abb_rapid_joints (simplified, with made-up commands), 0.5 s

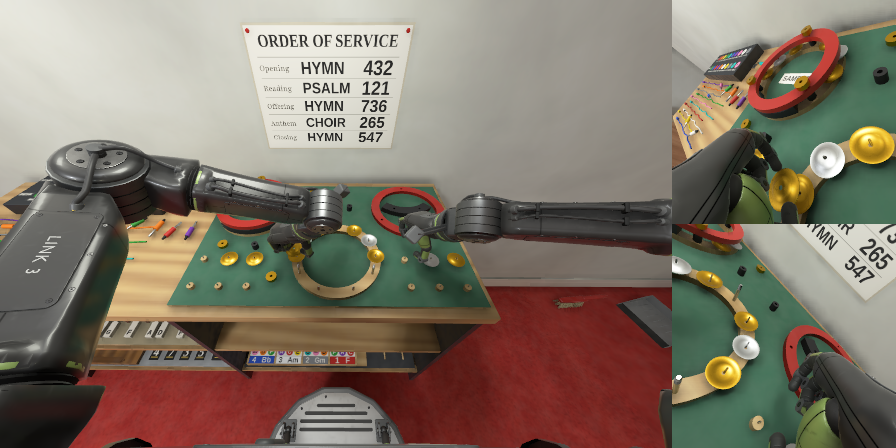R joints 110 56 -124 123 53 -48 68, 463 -189 60, 1 1 -100, 96 28 1, 31, tips 15 16 108, 16 79 108, 6 44 74, -9 40 66, -21 40 59. L joints 98 18 -110 104 73 -103 145, 459 106 53, -1 2 -100, -51 -86 -1, 23, tips 17 -21 106, 17 -72 108, 6 -44 64, -10 -42 57, -22 -41 52. Torso joints 345. Base. Head 0 46. Camera 104 -2 515, 70 0 -72, 0 -100 0
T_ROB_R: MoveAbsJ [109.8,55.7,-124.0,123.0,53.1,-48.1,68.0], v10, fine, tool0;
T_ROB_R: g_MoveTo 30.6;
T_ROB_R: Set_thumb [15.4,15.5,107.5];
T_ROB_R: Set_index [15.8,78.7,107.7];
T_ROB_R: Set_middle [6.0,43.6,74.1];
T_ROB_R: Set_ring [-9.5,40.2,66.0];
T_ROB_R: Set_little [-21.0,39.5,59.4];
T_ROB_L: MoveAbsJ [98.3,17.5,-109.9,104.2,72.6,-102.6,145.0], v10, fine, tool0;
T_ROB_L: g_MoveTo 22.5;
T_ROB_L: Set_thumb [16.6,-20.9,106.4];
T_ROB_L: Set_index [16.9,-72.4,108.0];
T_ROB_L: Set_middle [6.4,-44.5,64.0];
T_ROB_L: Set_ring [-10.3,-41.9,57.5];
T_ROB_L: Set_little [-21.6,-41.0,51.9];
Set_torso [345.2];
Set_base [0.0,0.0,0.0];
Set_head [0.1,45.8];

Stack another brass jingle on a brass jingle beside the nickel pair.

T_ROB_R: MoveAbsJ [106.5,67.7,-122.7,123.9,51.4,-47.9,61.7], v150, fine, tool0;
T_ROB_R: g_MoveTo 30.7;
T_ROB_R: Set_thumb [15.1,15.8,107.7];
T_ROB_R: Set_index [15.5,78.8,107.7];
T_ROB_R: Set_middle [6.0,43.6,74.2];
T_ROB_R: Set_ring [-9.5,40.3,66.0];
T_ROB_R: Set_little [-20.8,39.5,59.5];
T_ROB_L: MoveAbsJ [98.1,16.5,-110.0,102.9,73.3,-102.4,145.7], v20, fine, tool0;
T_ROB_L: g_MoveTo 7.3;
T_ROB_L: Set_thumb [16.6,-25.0,105.3];
T_ROB_L: Set_index [17.6,-67.5,106.5];
T_ROB_L: Set_middle [6.5,-44.6,64.0];
T_ROB_L: Set_ring [-10.5,-42.1,57.4];
T_ROB_L: Set_little [-21.0,-40.2,52.4];
Set_torso [346.9];
Set_base [-0.1,0.0,0.0];
